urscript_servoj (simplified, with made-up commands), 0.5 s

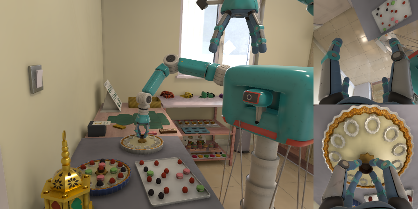R joints 88 77 -122 93 104 -45 -81, 444 -475 829, 4 0 -100, -25 97 -1, 29, tips 0 -21 124, 20 0 124, 0 21 124, -21 0 123. L joints 124 43 -87 44 -63 115 -59, 523 220 1296, 0 0 -100, 0 -100 0, 126, tips 0 73 123, 73 0 123, 0 -73 123, -73 0 123. Torso joints 445. Base. Camera 952 605 1272, -47 -85 -21, -88 48 2
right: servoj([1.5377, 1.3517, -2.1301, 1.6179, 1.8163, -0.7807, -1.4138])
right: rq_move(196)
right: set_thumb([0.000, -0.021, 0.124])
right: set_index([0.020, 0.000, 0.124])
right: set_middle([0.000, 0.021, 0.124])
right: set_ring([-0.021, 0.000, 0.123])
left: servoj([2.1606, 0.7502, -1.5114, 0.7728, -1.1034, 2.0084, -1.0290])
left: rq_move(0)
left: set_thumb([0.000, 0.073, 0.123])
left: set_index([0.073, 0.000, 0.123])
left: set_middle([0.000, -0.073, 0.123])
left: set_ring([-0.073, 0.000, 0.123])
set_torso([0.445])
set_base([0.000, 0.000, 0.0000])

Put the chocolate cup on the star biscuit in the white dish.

right: servoj([1.5049, 1.3291, -2.1264, 1.6001, 1.8091, -0.7551, -1.4082])
right: rq_move(226)
right: set_thumb([0.000, -0.015, 0.122])
right: set_index([0.014, -0.001, 0.121])
right: set_middle([-0.001, 0.014, 0.121])
right: set_ring([-0.015, -0.001, 0.121])
